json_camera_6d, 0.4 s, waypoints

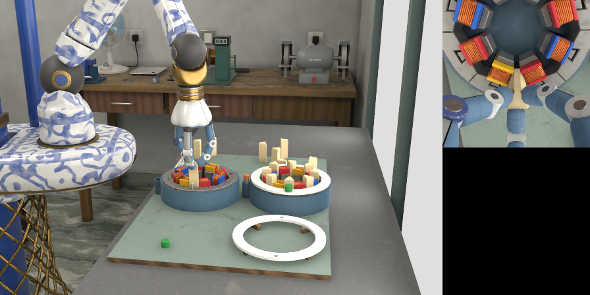R -64 32 1214, 2 94 33, 76 20 -62, 10, tips 0 -12 146, 12 7 146, -11 6 146. Base. Camera 528, -1 -95 -31
{"arm": {"position": [-0.064, 0.032, 1.214], "rotation": [0.651, -0.267, 0.711, 0.759, 0.204, -0.619], "gripper": 0.010, "thumb": [0.000, -0.012, 0.146], "index": [0.012, 0.007, 0.146], "middle": [-0.011, 0.006, 0.146]}, "base": [0.000, 0.000, 0.000]}

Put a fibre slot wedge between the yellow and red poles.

{"arm": {"position": [-0.064, 0.042, 1.218], "rotation": [0.650, -0.267, 0.711, 0.760, 0.202, -0.618], "gripper": 0.000, "thumb": [0.000, -0.002, 0.141], "index": [0.000, -0.001, 0.139], "middle": [0.000, -0.001, 0.140]}, "base": [0.000, 0.000, 0.000]}
